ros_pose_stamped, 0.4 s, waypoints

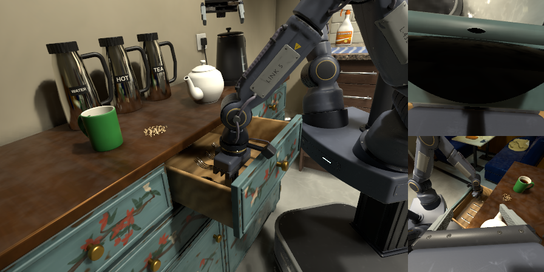R 416 -208 427, 14 81 -57, 99 -14 5, 110. L 493 115 13, 7 -7 -99, 70 71 0, 7. Camera 604 612 412, -10 -90 -42, -98 15 -9
right_pose: {position: {x: 0.4158, y: -0.2085, z: 0.4270}, orientation: {x: -0.661, y: -0.592, z: -0.361, w: 0.287}}
right_gripper: {position: 0.1100}
left_pose: {position: {x: 0.4927, y: 0.1147, z: 0.0130}, orientation: {x: 0.380, y: 0.924, z: -0.019, w: 0.048}}
left_gripper: {position: 0.0073}

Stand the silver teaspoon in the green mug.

right_pose: {position: {x: 0.4156, y: -0.2084, z: 0.4272}, orientation: {x: -0.661, y: -0.592, z: -0.361, w: 0.286}}
left_pose: {position: {x: 0.4757, y: 0.1307, z: 0.1657}, orientation: {x: 0.379, y: 0.924, z: -0.019, w: 0.048}}
left_gripper: {position: 0.0000}
